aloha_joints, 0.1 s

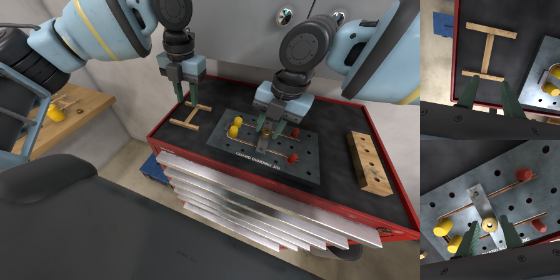R joints 137 15 -101 89 109 -85 86, 497 -22 56, 0 1 -100, -24 -97 -1, 37. L joints 127 45 -81 102 100 -103 56, 497 224 94, 1 0 -100, -5 -100 0, 38. Torso joints 404. Base. Camera 186 28 343, 59 23 -77, 37 -93 0
[2.215, 0.778, -1.419, 1.777, 1.749, -1.805, 0.981, 0.34, 2.385, 0.254, -1.755, 1.561, 1.906, -1.479, 1.507, 0.34, 0.404, 0.000, 0.000, 0.000]

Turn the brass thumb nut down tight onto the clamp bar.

[2.214, 0.778, -1.420, 1.778, 1.748, -1.804, 0.981, 0.34, 2.355, 0.254, -1.720, 1.560, 1.873, -1.510, 1.058, 0.34, 0.404, 0.000, 0.000, 0.000]
